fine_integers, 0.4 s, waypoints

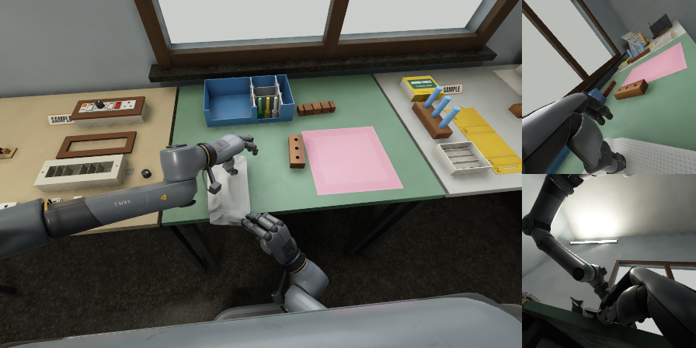R 364 4 791, 70 70 -11, 15 1 99, 0, tips 15 38 125, 24 50 125, 6 51 125, -13 42 60. L 549 6 811, 24 -27 -93, -63 69 -37, 63, tips 17 -7 123, 27 -86 125, 6 -87 125, -13 -40 67. Base. Camera 121 -7 1363, 56 -5 -82, -9 -100 0
36420,385,79070,8804,18552,17321,0,1489,3824,12492,2376,5047,12494,560,5052,12546,-1340,4183,5958,54920,570,81131,-10728,27637,-5267,6325,1667,-696,12346,2717,-8647,12504,560,-8695,12462,-1309,-4004,6671,0,0,0

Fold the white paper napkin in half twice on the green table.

36452,344,79438,8943,18430,17231,3575,1650,1979,12368,2562,7257,12600,560,7300,12507,-1334,4081,6629,54965,601,80953,-10747,27607,-5544,6301,1653,-729,12351,2691,-8665,12503,560,-8697,12458,-1331,-4070,6646,5,0,6
